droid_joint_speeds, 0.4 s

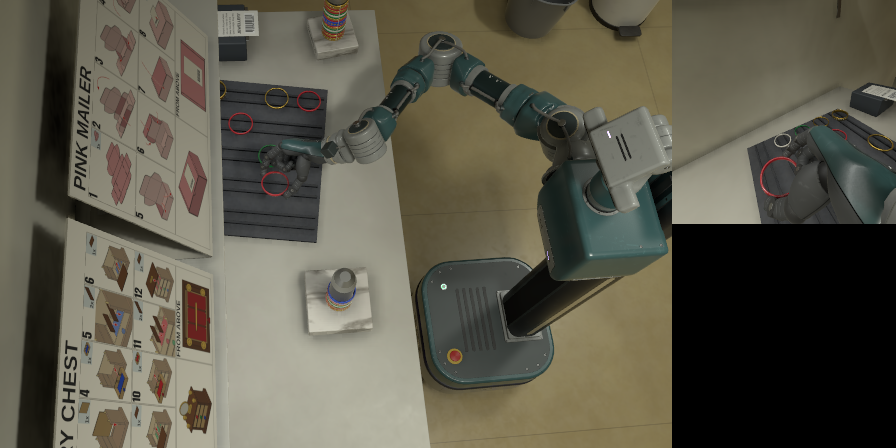R joints 63 52 -59 111 30 -73 120, 650 -170 157, 54 47 -69, 65 -76 -1, 37, tips 15 10 124, 15 80 125, 6 43 68, -10 41 61, -21 40 55. Torso joints 622. Base. Camera 687 458 1514, -11 -36 -93, -99 10 8

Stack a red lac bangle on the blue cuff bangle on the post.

[0.15, -0.13, 0.03, 0.32, 0.24, -0.05, -0.16, 0.77, 0.000, 0.000, 0.000, 0.000, 0.000, 0.000, 0.000, 0.000, 0.000, 0.000, 0.000, 0.000, 0.000, 0.000, 0.000, 0.000, 0.000, 0.000, 0.000]
